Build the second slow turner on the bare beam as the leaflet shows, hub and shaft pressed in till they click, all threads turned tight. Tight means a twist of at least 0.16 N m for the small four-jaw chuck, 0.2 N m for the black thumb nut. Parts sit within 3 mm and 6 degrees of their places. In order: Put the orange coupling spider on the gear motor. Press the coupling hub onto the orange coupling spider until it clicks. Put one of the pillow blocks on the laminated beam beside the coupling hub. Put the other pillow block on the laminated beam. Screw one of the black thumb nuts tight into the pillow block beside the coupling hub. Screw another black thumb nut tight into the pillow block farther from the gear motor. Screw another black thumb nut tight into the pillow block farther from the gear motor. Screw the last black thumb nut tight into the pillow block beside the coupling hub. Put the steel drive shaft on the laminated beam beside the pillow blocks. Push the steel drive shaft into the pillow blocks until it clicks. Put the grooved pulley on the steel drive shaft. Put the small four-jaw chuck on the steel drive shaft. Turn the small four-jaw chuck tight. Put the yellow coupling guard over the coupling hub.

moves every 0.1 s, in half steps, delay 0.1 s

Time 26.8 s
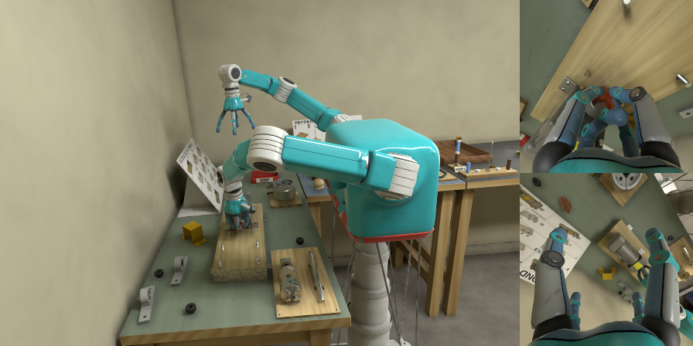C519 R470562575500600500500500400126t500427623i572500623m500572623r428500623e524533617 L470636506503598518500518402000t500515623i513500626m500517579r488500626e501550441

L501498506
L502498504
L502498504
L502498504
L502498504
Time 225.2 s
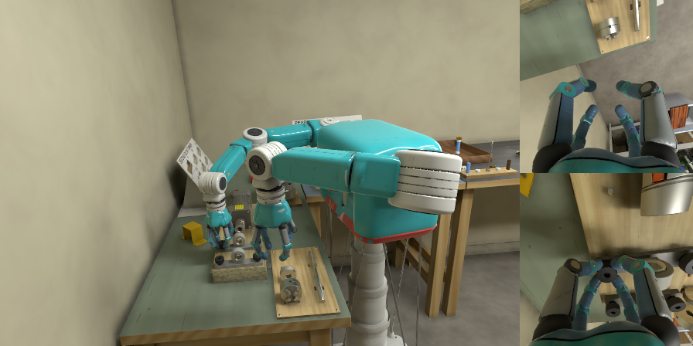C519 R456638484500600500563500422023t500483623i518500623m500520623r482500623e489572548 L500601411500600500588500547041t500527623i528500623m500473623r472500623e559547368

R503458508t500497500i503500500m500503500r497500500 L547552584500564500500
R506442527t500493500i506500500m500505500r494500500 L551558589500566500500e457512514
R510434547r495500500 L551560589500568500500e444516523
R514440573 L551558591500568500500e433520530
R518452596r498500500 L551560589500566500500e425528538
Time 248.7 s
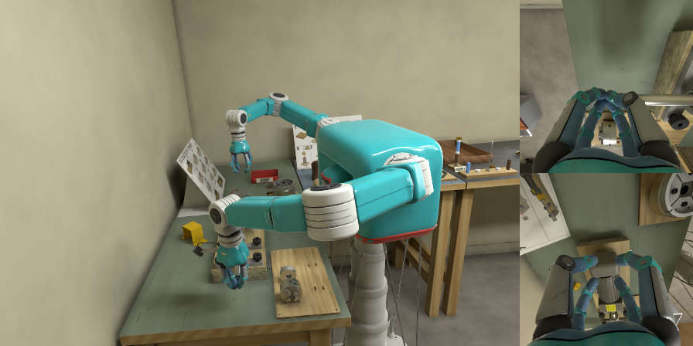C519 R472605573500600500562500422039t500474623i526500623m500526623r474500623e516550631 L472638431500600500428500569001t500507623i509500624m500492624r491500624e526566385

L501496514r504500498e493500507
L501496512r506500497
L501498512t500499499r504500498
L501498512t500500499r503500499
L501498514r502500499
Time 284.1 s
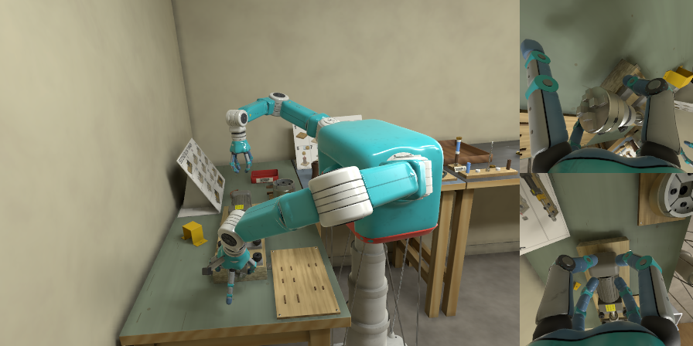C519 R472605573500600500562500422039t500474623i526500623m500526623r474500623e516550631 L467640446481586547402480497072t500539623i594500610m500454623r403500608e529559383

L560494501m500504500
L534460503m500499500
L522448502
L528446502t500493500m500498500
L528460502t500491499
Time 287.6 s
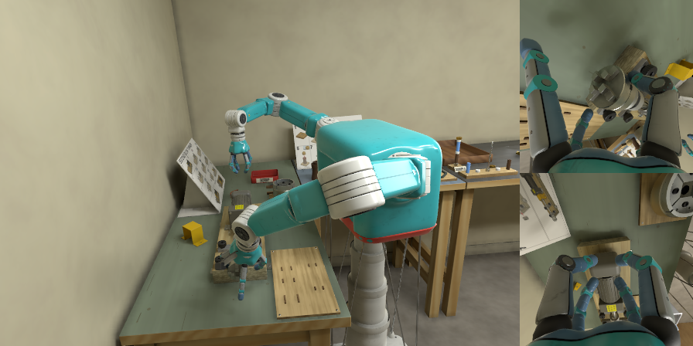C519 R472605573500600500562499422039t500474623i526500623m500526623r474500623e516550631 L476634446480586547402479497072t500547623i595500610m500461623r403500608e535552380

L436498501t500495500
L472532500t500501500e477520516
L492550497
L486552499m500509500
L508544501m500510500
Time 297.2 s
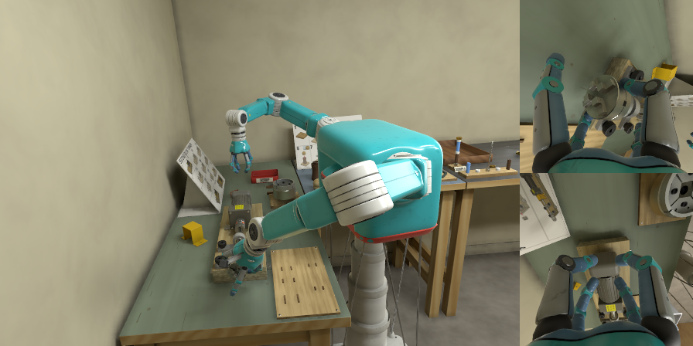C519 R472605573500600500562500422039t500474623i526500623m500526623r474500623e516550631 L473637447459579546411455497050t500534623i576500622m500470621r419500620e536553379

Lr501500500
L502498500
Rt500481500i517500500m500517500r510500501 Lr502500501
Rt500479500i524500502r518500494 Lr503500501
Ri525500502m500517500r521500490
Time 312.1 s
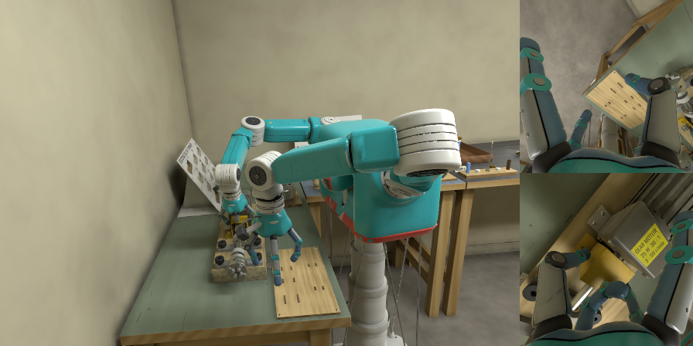C519 R470631507504595532600496500072t500456623i596500608m500542625r517500579e487563558 L498606408500600500400500497070t500542623i596500609m500459623r406500610e560534373

Rt500508502m500497499
Rt500513503m500492500
Rt500509502
Rm500496499
Rt500502500
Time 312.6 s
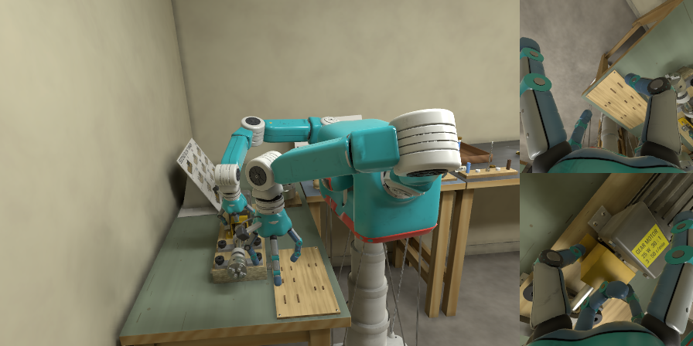C519 R469631507504595532600496500077t500455623i596500608m500545624r517500579e487563558 L498606408500600500400500497070t500542623i596500609m500459623r406500610e560534373

hold
hold
R502482496
R501464490
R499444488
R499432488
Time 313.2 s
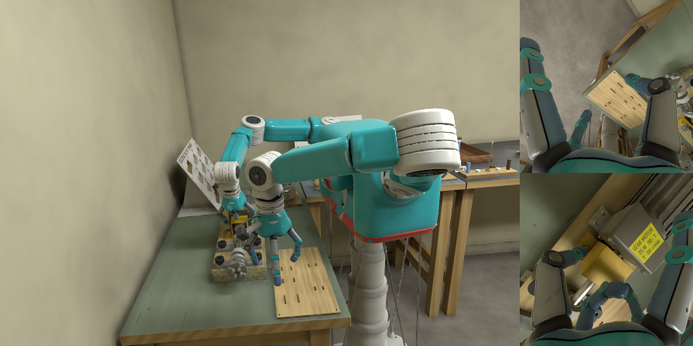C519 R469628506504595532600496500073t500457623i596500608m500543623r517500579e487561557 L498606408500600500400500497070t500542623i596500609m500459623r406500610e560534373

R501418492
R502412496
R502418500
R502432500
R500450500
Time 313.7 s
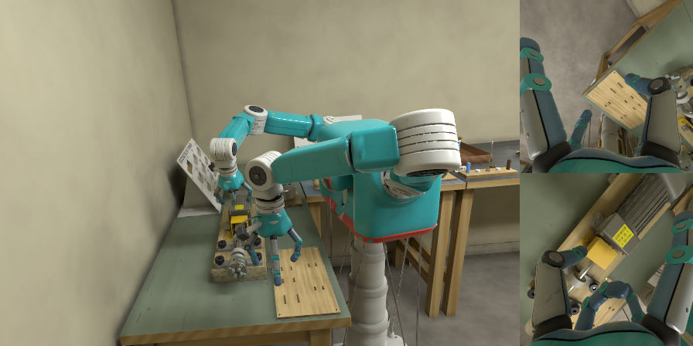C519 R469608504504595532600496500073t500457623i596500608m500543623r517500579e490551556 L498606408500600500400500497070t500542623i596500609m500459623r406500610e560534373

R500466500e508476495
R502482500
hold
hold
hold
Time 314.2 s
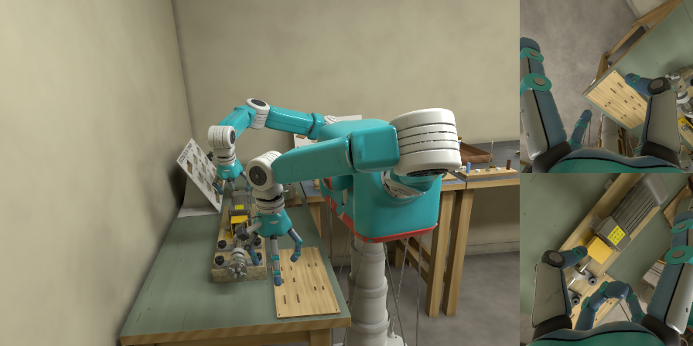C519 R469600504504595532600496500073t500457623i596500608m500543623r517500579e491546555 L498606408500600500400500497070t500542623i596500609m500459623r406500610e560534373

hold
R502496500
hold
hold
hold
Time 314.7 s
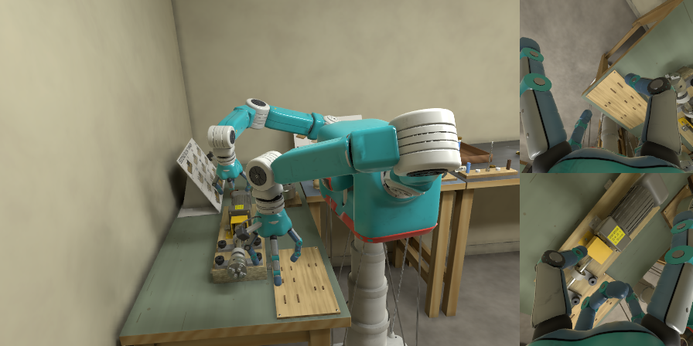C519 R469600504504595532600496500073t500457623i596500608m500543623r517500579e491546555 L498606408500600500400500497070t500542623i596500609m500459623r406500610e560534373

hold
hold
hold
hold
hold
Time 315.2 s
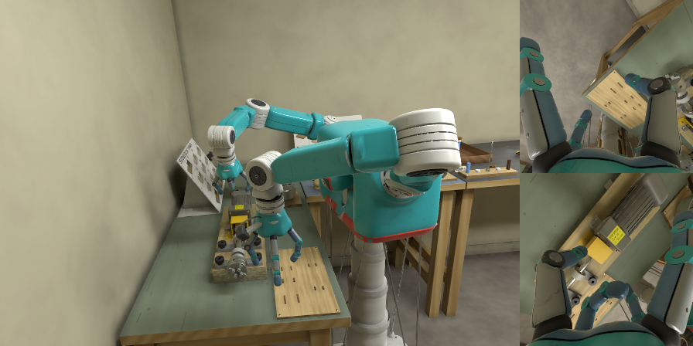C519 R469600504504595532600496500073t500457623i596500608m500543623r517500579e491546555 L498606408500600500400500497070t500542623i596500609m500459623r406500610e560534373

done
